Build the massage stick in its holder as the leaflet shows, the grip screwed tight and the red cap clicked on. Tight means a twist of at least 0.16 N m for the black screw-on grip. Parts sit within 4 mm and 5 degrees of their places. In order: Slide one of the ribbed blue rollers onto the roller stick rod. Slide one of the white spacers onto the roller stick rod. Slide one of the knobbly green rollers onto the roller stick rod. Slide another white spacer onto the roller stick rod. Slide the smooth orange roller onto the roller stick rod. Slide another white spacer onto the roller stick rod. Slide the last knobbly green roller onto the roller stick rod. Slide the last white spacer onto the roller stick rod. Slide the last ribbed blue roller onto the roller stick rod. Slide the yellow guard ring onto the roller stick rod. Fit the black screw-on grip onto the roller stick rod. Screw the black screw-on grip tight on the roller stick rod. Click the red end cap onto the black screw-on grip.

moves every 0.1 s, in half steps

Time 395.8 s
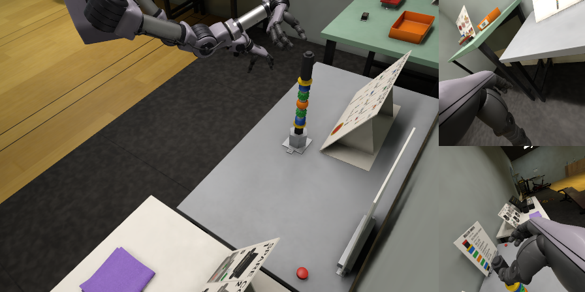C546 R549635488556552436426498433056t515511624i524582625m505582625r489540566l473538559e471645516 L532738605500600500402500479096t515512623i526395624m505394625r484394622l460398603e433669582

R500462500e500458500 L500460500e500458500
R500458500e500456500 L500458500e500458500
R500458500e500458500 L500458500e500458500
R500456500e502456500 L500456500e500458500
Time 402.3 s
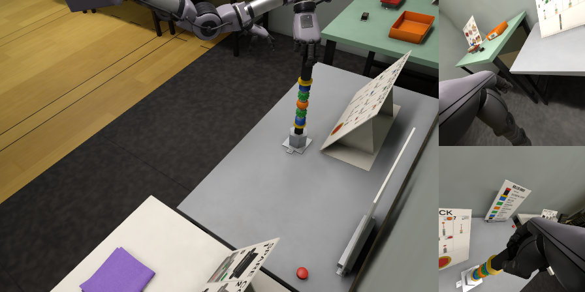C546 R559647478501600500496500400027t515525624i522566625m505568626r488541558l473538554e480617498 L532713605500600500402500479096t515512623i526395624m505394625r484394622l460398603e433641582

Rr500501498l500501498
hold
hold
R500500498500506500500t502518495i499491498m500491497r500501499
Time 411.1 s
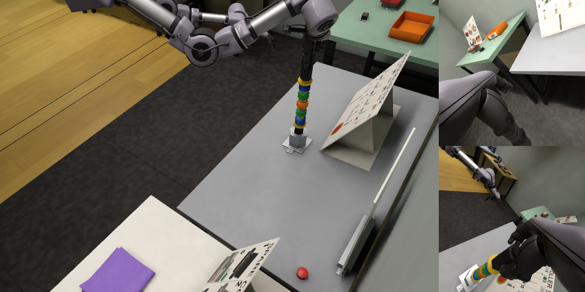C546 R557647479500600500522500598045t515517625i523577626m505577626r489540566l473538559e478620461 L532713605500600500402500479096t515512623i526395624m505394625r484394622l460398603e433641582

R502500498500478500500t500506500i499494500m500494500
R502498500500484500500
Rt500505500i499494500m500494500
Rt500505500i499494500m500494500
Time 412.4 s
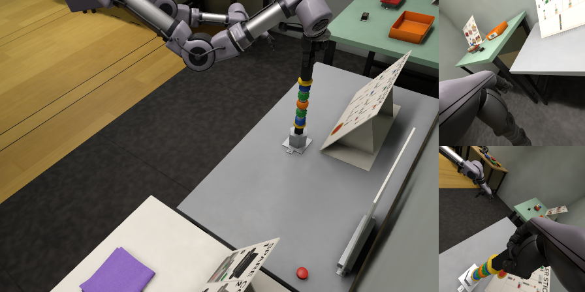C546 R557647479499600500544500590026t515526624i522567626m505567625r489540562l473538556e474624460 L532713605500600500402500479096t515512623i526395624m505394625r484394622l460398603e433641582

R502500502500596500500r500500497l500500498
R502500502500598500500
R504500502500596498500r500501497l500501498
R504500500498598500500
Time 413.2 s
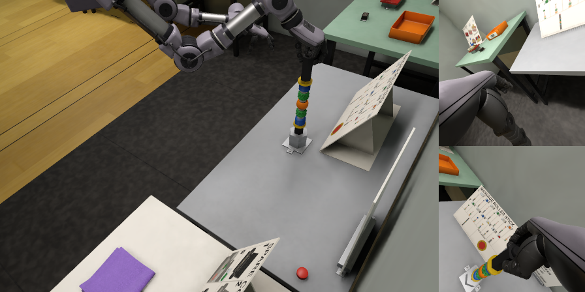C546 R558647479500600501594500466026t515526624i522567626m505567625r488542556l472539552e463636484 L531713605500600500402500479096t515512623i526395624m505394625r484394622l460398603e433641582

R504500500498598502500m500488496r500501499l500501499
R502500500498598502500
R500500498498598502500
R500500498498598502500
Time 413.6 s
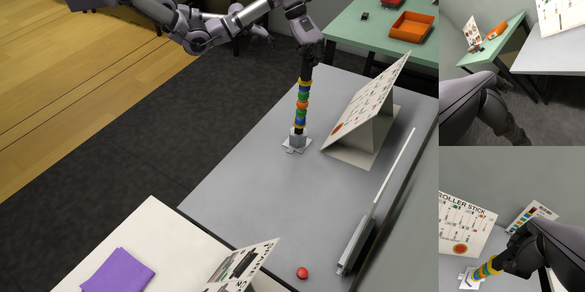C546 R559647478501600501547500412026t515525624i522566626m505567625r488543555l472540551e470628496 L532713605500600500402500479096t515512623i526395624m505394625r484394622l460398603e433641582

R500500498498598502500
R500500498500592502500
R498500500500556502500
hold
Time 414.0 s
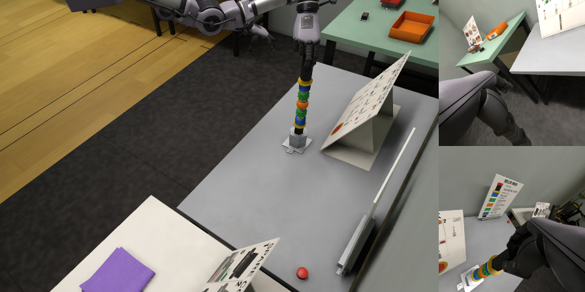C546 R559647478501600500487500401026t515525624i522566626m505567625r488543555l472540551e481615498 L532713605500600500402500479096t515512623i526395624m505394625r484394622l460398603e433641582

R498500500500502502500
hold
Rt504524492
R500500500500502500500t503518495i499490497m500491497
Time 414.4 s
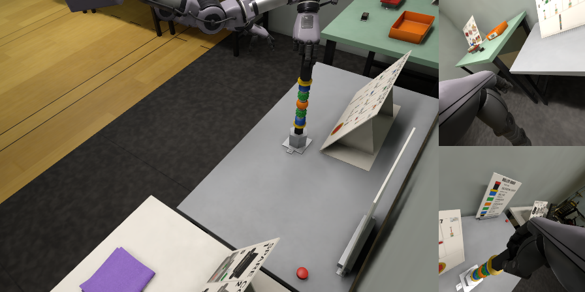C546 R559647478500600500486500401026t515525624i522566626m505567625r488543555l472540551e482614498 L532713605500600500402500479096t515512623i526395624m505394625r484394622l460398603e433641582

R500500500500506500500t501506499i500497499m500497499
R500500500500510500500t499500500i500501500m500501500
R500500500500508500500t499500500
R500500500500496500500t500500499i500501500m500501500
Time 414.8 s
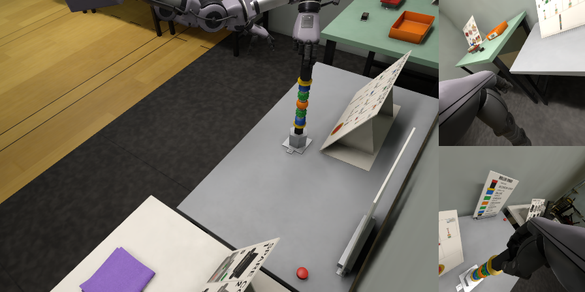C546 R559647478500600500481500402030t514523625i522568626m505569626r488543555l472540551e483612498 L532713605500600500402500479096t515512623i526395624m505394625r484394622l460398603e433641582

R500500500500458500500t500499500i500501500m500501500
R500502502500418500500t500498500i500503500m500503500
R498502504500400500500t500494500i501507500m500506500r500499503l500499502
R500500502500398500500t501493500i501508500m500507500r500499505l501498505
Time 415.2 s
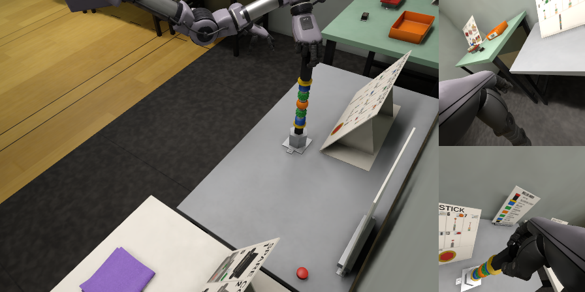C546 R559647478500600500531500405035t514521624i523571626m505571626r488542556l472540551e474625497 L531713605500600500402500479096t515512623i526395624m505394625r484394622l460398603e433641582

R500500500500398500500t501495500r500500507l501497506
R498500502500398498500t500498500r500499506l500498506
R498500502500398498500r500499505
R498500502500396500500r500498504
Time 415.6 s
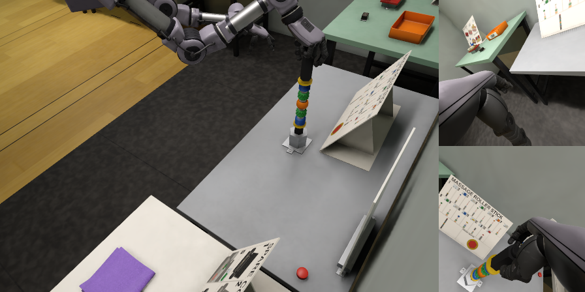C546 R558647479500600499589500454045t515516624i523577626m505576626r489541563l473537558e464635488 L531713605500600500402500479096t515512623i526395624m505394625r484394622l460398603e433641582

R500498502502398500500l500500501
R500498502504398500500t500501500l500500501
R496500500502396500500
R496500498502398500500
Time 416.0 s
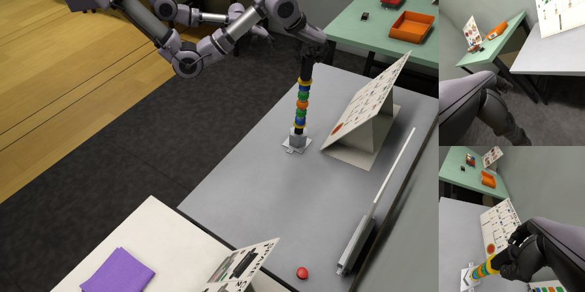C546 R558647479500600499596500528045t515517624i523577626m505577626r489540566l473537559e464636470 L532713605500600500402500479096t515512623i526395624m505394625r484394622l460398603e433641582

R498500500504396502500
R498498498504396502500
R498498498502396500500
R498498498502404500500
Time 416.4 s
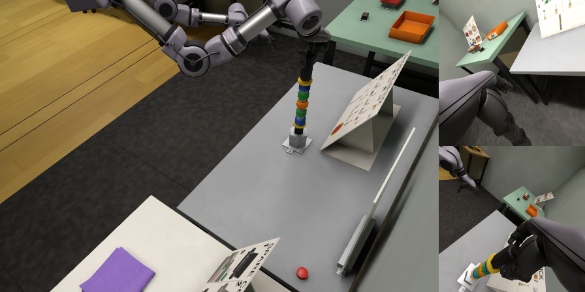C546 R557647479501600499548501588045t515517624i523577626m505577626r489540566l473537559e472626460 L532713605500600500402500479096t515512623i526395624m505394625r484394622l460398603e433641582

R500498500504442502500
R500498500
hold
hold
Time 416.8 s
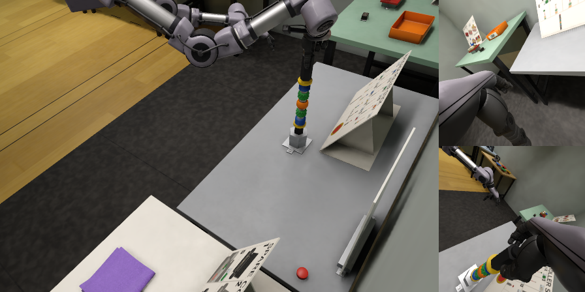C546 R557647479500600501524499597045t515517624i523577626m505577626r489540566l473537559e478620461 L531713605500600500402500479096t515512623i526395624m505394625r484394622l460398603e433641582

R500500500500494500500t500502500i500497500m500498500
R498500500500488500500t500505500i499494500m500494500
hold
R500500500500496500500t500505500i499494500m500494500
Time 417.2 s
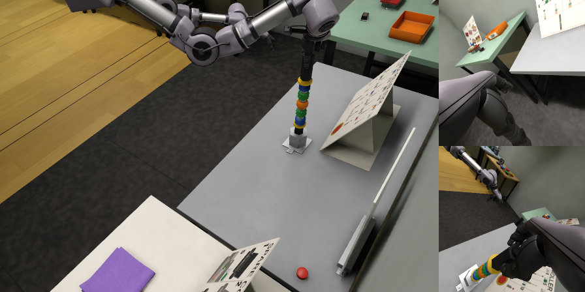C546 R557647479500600501519499598036t515521624i523572626m505572626r489540566l473537559e478619461 L532713605500600500402500479096t515512623i526395624m505394625r484394622l460398603e433641582

Rt500504500i499494500m500494500
Rt500504500i499494500m500494500
Rt500504500i499494500m500497500
R500500500500502500500i500497499m500497499
